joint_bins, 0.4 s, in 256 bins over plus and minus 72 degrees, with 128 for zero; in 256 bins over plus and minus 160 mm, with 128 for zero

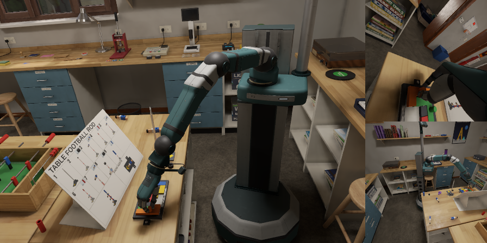R joints 25 71 61 10 -7, 732 -308 847, -1 -8 -100, 94 -33 2, 2, tips 15 35 125, 16 60 125, 7 44 69. Torso joints 703. Base. Camera 1312 106 1608, -79 -34 -51, -34 93 -9

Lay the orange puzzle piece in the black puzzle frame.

128 129 127 128 128 0 128 128 128 128 128 128 128 128 128 128 128 128 128
